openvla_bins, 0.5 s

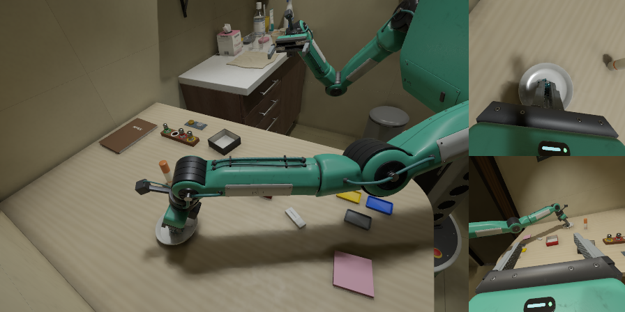R 185 -363 791, -35 71 -62, -91 -11 39, 110. L -161 178 595, -35 64 68, 16 -68 72, 10. Camera 543, -11 -74 -67

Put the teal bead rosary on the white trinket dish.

128 128 128 128 128 128 255 128 128 129 128 129 128 75
